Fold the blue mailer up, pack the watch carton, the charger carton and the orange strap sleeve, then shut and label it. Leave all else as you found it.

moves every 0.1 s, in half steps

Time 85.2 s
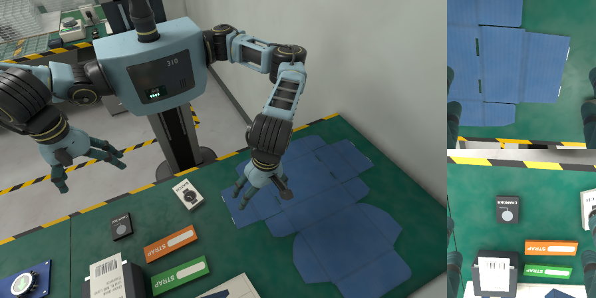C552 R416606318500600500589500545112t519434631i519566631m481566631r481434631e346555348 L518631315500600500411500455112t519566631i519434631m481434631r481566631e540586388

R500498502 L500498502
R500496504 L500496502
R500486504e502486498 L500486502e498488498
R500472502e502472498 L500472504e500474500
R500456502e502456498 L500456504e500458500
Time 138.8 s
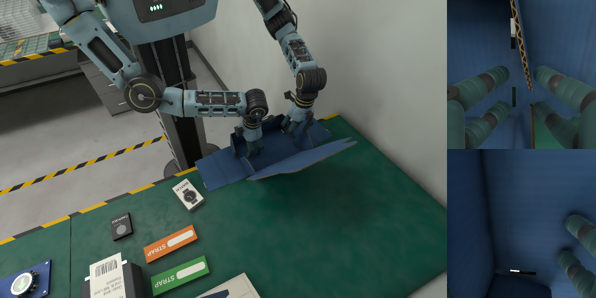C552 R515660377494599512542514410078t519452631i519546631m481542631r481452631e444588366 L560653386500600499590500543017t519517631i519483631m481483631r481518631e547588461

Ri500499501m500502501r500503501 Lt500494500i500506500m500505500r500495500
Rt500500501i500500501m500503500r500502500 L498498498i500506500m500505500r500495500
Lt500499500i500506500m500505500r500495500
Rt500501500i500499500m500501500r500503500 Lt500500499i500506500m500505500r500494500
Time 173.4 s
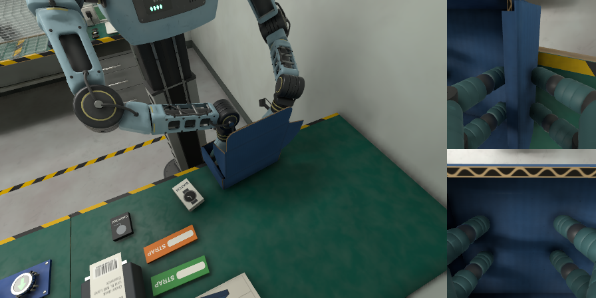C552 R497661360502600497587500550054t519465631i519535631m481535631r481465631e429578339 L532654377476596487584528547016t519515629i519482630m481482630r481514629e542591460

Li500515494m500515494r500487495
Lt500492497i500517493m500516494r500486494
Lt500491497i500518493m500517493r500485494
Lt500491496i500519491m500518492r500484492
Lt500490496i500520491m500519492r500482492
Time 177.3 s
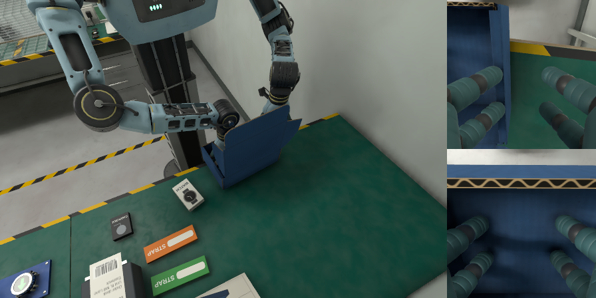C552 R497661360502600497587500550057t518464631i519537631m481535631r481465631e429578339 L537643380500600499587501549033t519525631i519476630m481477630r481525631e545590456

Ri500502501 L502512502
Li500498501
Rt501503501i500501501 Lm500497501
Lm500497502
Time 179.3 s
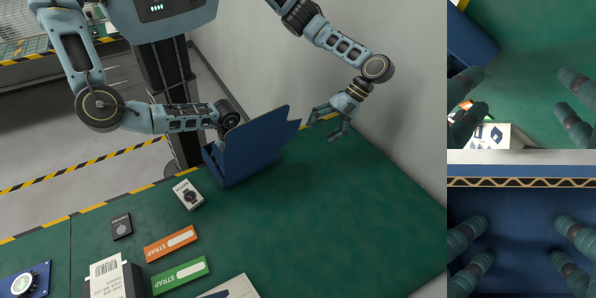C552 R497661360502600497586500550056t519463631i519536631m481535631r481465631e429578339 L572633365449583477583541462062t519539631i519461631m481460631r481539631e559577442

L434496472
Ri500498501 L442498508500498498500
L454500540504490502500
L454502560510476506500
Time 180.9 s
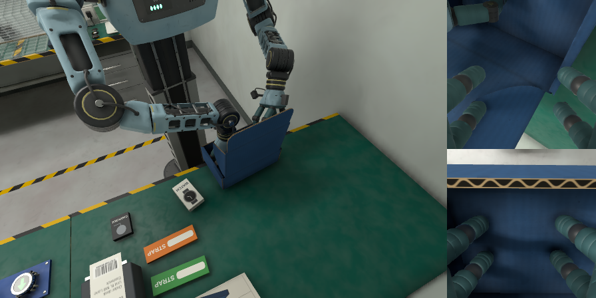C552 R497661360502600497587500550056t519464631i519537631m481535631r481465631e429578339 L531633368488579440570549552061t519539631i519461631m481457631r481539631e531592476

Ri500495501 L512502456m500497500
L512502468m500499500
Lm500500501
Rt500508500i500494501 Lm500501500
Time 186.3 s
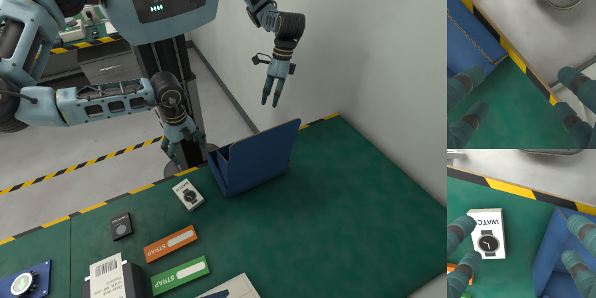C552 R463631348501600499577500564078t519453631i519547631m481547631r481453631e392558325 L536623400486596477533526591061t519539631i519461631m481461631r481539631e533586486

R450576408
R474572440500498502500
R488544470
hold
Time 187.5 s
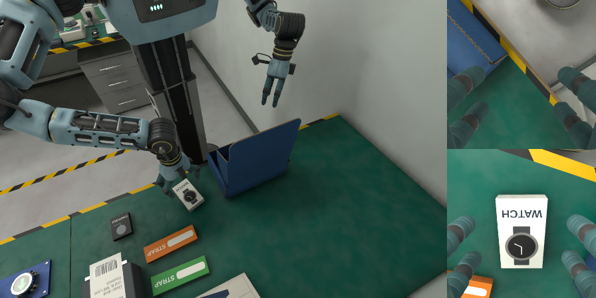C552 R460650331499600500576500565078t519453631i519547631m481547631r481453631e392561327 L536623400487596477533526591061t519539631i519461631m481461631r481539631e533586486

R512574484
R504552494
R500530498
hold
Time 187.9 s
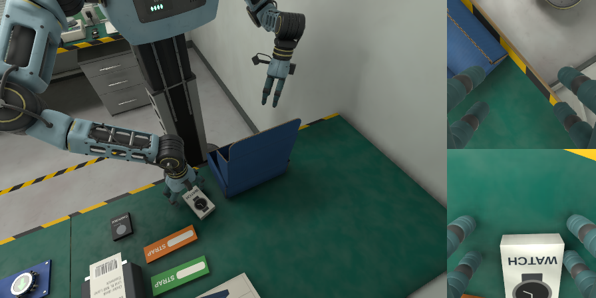C552 R462660329500600500576500565078t519453631i519547631m481547631r481453631e396566328 L536623400486596477533526591061t519539631i519461631m481461631r481539631e533586486

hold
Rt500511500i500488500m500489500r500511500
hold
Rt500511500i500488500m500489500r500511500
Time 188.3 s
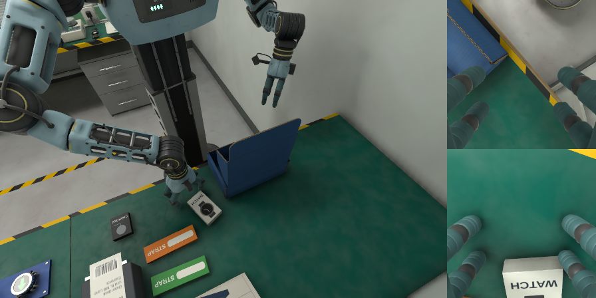C552 R462661329500600500576500565064t519460631i519540631m481541631r481460631e396566328 L536623400486596477533526591061t519539631i519461631m481461631r481539631e533586486

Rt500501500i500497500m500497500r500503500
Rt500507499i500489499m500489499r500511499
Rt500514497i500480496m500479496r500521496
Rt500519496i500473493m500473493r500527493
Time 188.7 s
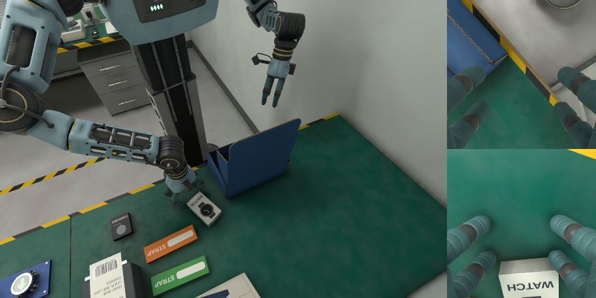C552 R462661329500600500576500565044t519469631i519529631m481530631r481471631e396566328 L536623400486596477533526591061t519539631i519461631m481461631r481539631e533586486

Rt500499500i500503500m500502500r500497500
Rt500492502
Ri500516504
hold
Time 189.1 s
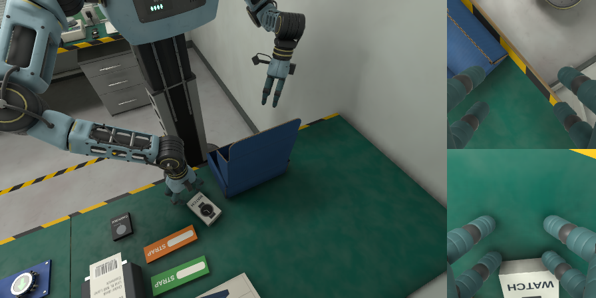C552 R462661329500600500576500565044t519469631i519529630m481529630r481471630e396566328 L536623400486596477533526591061t519539631i519461631m481461631r481539631e533586486

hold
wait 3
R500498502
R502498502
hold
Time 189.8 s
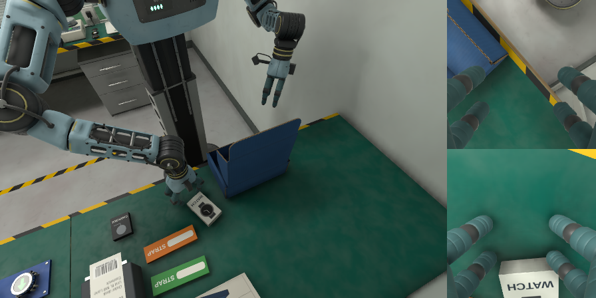C552 R462661329500600500576500565048t519468631i519532631m481532631r481468631e396566328 L536623400486596477533526591061t519539631i519461631m481461631r481539631e533586486

hold
hold
hold
R496484508t500488500i500512500m500514500r500488500
R492472512m500516500
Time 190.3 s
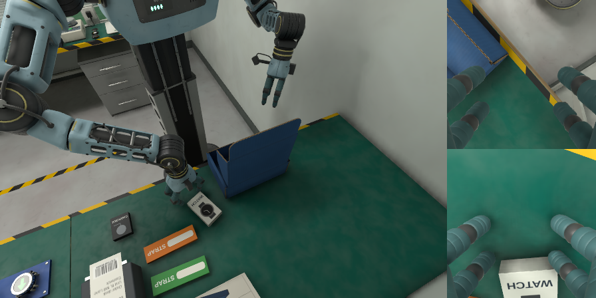C552 R462660329500600500576500565057t519463631i519536632m481537631r481464631e396566328 L536623400486596477533526591061t519539631i519461631m481461631r481539631e533586486

R496460510m500512500
R504460502m500504500r500495500
R522472482500496500500
R540486466500492500500e538494488
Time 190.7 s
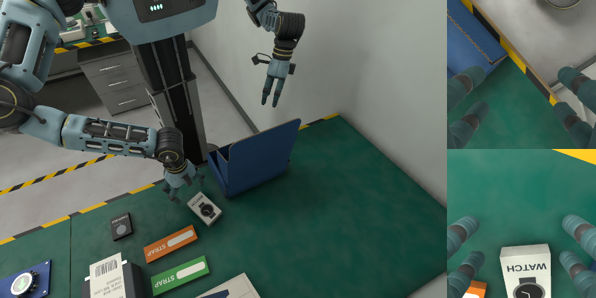C552 R463654329500600500575500566071t519456631i519543631m481544631r481457631e395564327 L536623400487596477533526591061t519539631i519461631m481461631r481539631e533586486

R552500452500490500500i500501500
R558508446500488500500
R556518448500488500500
R548526454500488500500
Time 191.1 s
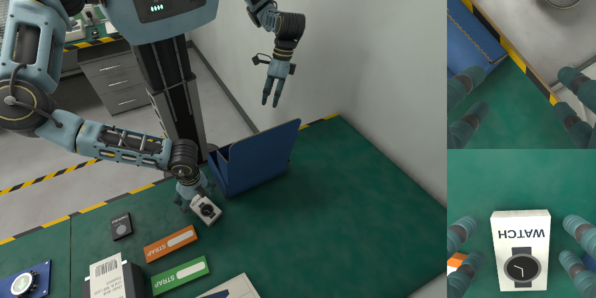C552 R473656320500600500571500571072t519456631i519544631m481544631r481456631e404564326 L536623400486596477533526591061t519539631i519461631m481461631r481539631e533586486

R534530468
R520528482
R510520492
hold
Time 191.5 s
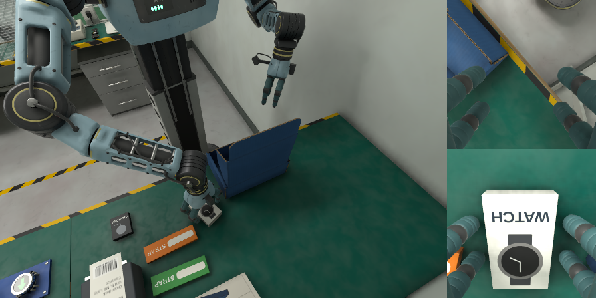C552 R476660317500600501569500572072t519456631i519544631m481544631r481456631e411567327 L536623400486596477533526591061t519539631i519461631m481461631r481539631e533586486

hold
Rt500506500i500495500m500494500r500506500
Rt500501500i500499500m500498500r500502500
Rt500506500i500492500m500491500r500509500
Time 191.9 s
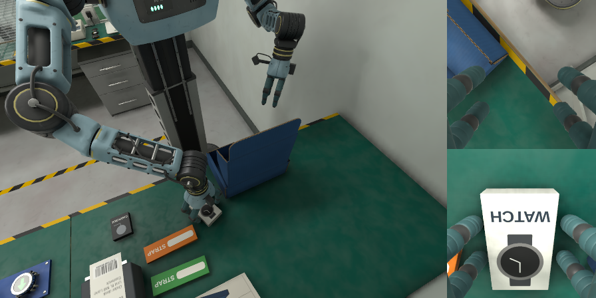C552 R476661317500600500569500572067t519459631i519541631m481541631r481459631e411567327 L536623400486596477533526591061t519539631i519461631m481461631r481539631e533586486

Rt500504500i500496500m500496500r500505500
Rt500505500i500496500m500495500r500505500
Rt500505500i500495500m500495500r500501500
Rt500505500m500495500r500499500
Ri500495500r500499500
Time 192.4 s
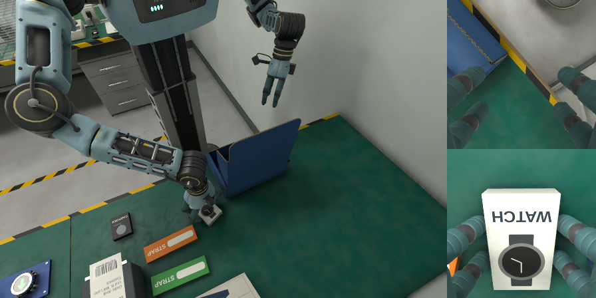C552 R476661317500600500569500572057t519464631i519536631m481536631r481463631e411567327 L536623400486596477533526591061t519539631i519461631m481461631r481539631e533586486

Rt500506499i500492499m500491499r500510499
Rt500512498i500482497m500482497r500520497
Rt500518496i500474493m500474493r500527494
hold
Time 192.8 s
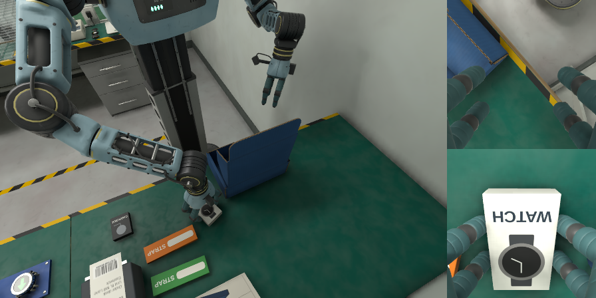C552 R476661317500600500569500572052t519466631i519534631m481534631r481466631e411567327 L536623400486596477533526591061t519539631i519461631m481461631r481539631e533586486

Rt500515497i500476494m500476494r500523495
Rt500513497i500478495m500478495r500521495
Rt500512498i500480496m500480496r500520496
Ri500481496m500481496r500519496
Rr500518496
Rt500511498i500482496
Rm500482496
R498482502500502500500
R498450502500506500500
R496410506500510500500
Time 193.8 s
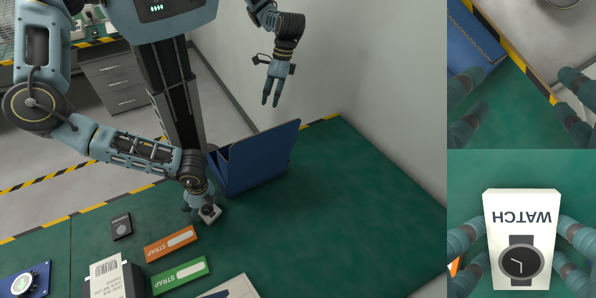C552 R476658317500600500570500572052t519466630i519534631m481534631r481466631e410566327 L536624400486596477533526591061t519539631i519461631m481461631r481539631e533586486

R494376512500512500500
R490356524500514500500e454438474
R482348538500514500500
R472360564500512500500
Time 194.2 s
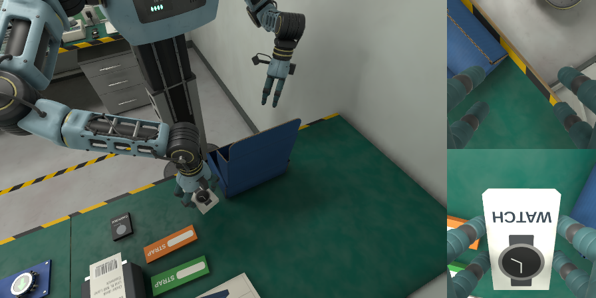C552 R475637320501600499575500566052t519466630i519534631m481534631r481466631e402557323 L536624400486596477533526591061t519539631i519461631m481461631r481539631e533586486

R458384592502512502500
R454418618502512502500
R460454640502514502500
R488478648502514502500
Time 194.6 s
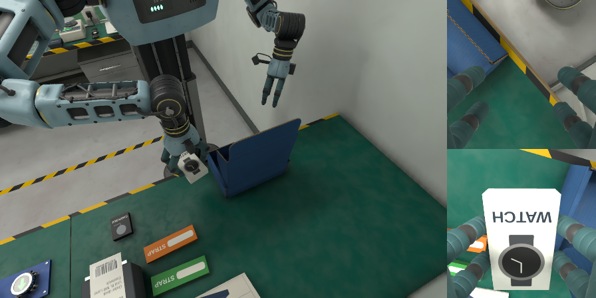C552 R469621336501600499579500561052t519466630i519534631m481534631r481466631e395553323 L536623400486596477533526591061t519539631i519461631m481461631r481539631e533586486

R528492646502514502500
R572498632502512502500
R608498614502512500500e648540512
R630498594502512500500
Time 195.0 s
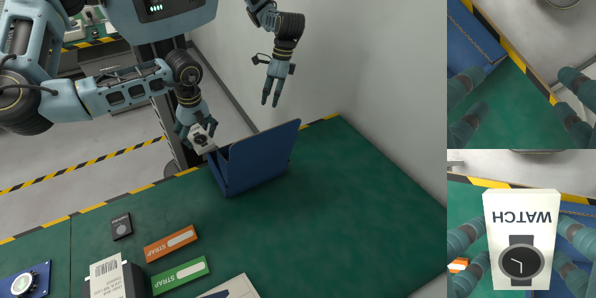C552 R477621358499600499584501555052t519466630i519534631m481534631r481466631e410560323 L536623400487597478533526591061t519539631i519461631m481461631r481539631e533586486

R642498578502514498500
R648498562500514498500
R654498542500514498500
R642506506500512498500
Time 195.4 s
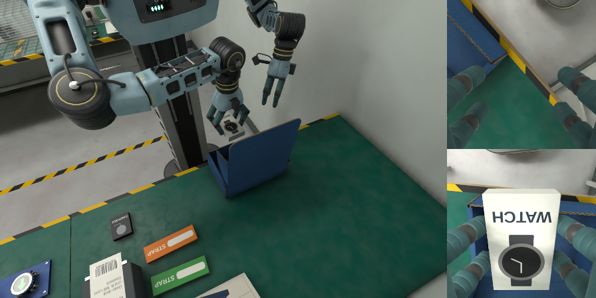C552 R501621368499600500588501548052t519466630i519534631m481534631r481466631e435563331 L536624400487596477533526591061t519539631i519461631m481461631r481539631e533586486

R618524460500512496500
R584558434500512496500
R552600434500510496500
R526634450
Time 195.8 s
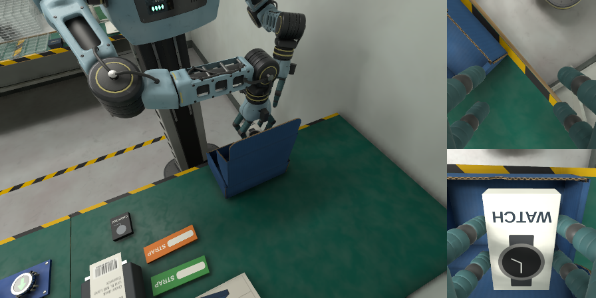C552 R518629361498600501591501542052t519466630i519534631m481534631r481466631e446564338 L537624400486596477533526591061t519539631i519461631m481461631r481539631e533586486

R512654468e514544546
R502648482
R498630490
R496596494t500506500i500491499m500490499r500509499
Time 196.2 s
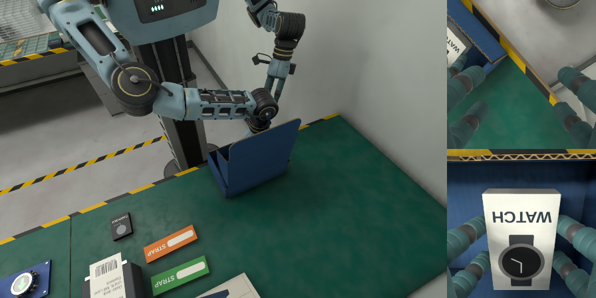C552 R520652358498600501591501541052t519466630i519534631m481534631r481466631e449571346 L537624400486596477533526591061t519539631i519461631m481461631r481539631e533586486

R496556494t500501500i500501500m500501500r500501500
Rt500498500i500502500m500502500r500498500
Rt500496500i500504500m500504500r500496500
Rt500494500i500505500m500505500r500494500
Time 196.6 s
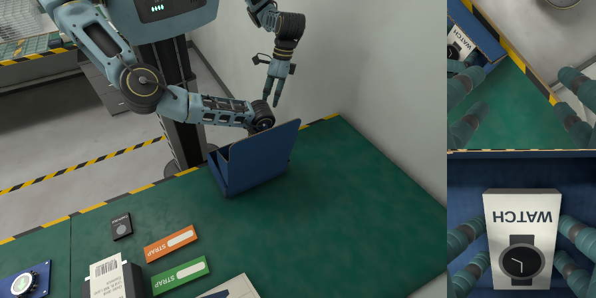C552 R520659357499600500591501541057t519464631i519537631m481537631r481463631e450574350 L536624400486596477533526591061t519539631i519461631m481461631r481539631e533586486

R496500500t500494500i500505500m500506500r500494500
Rt500496500i500503500m500504500r500497500
Rt500499500m500502500
hold
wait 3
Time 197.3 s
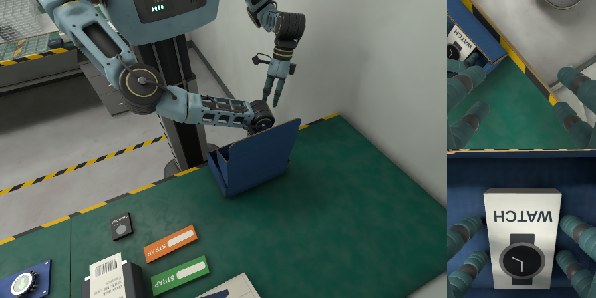C552 R520660357500600500591500541066t519459631i519541631m481541631r481459631e450574350 L537624400486596477533526591061t519539631i519461631m481461631r481539631e533586486

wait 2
R496466500t500495500i500505500m500505500r500495500
R496430502
R494386506
R488364514e480454444
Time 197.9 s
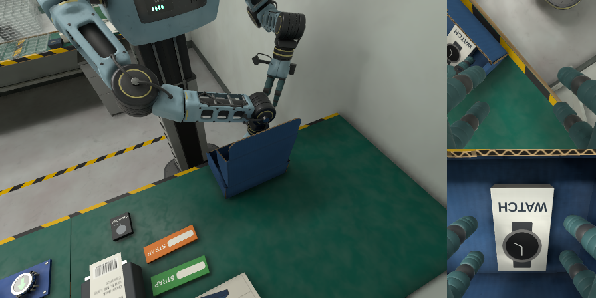C552 R519651357500600500591500541075t519454631i519545631m481545631r481455631e448571345 L537624400486596477533526591061t519539631i519461631m481461631r481539631e533586486

R470368532e472456444
R444390544
R406430530
R372464502
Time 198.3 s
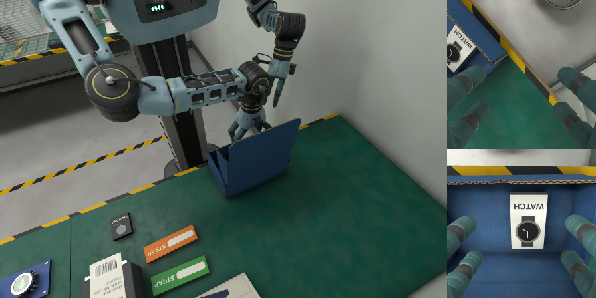C552 R513632363501600499591499541076t519454631i519546631m481546631r481454631e441566336 L537624400486596477533526591061t519539631i519461631m481461631r481539631e533586486

R348486470
R340496452
R340498442
R342500438
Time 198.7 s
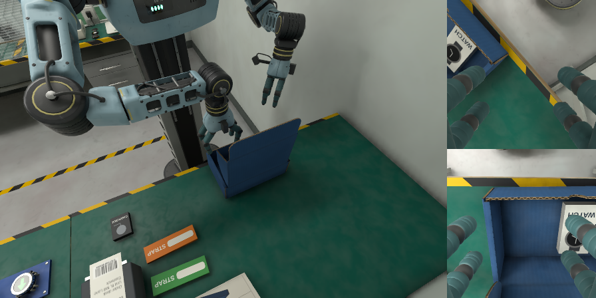C552 R489631356501600500591499541076t519454631i519546631m481546631r481454631e418565327 L536623400486596477533526591061t519539631i519461631m481461631r481539631e533586486

R344500436e340456482
R344500434
R346500430
R346500428
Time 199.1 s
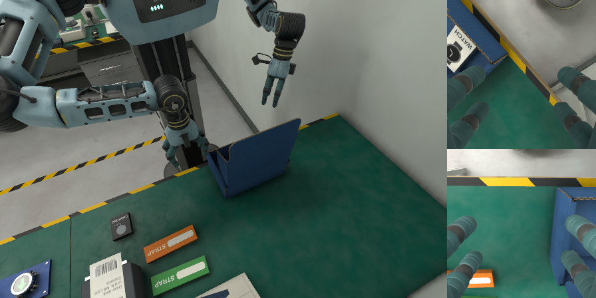C552 R464630345501600500591499541076t519454631i519546631m481546631r481454631e392557325 L536624400486596477533526591061t519539631i519461631m481461631r481539631e533586486

R348500424500498502500
R350500422
R354500418
R356500416
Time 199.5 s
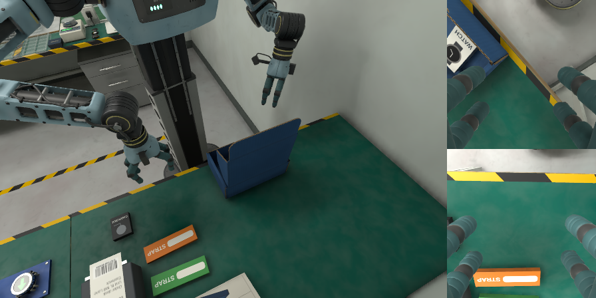C552 R440631332501600500591499542076t519454631i519546631m481546631r481454631e369546333 L536623400486596477533526591061t519539631i519461631m481461631r481539631e533586486

R358506412
R364518412
R378546420
R398570434
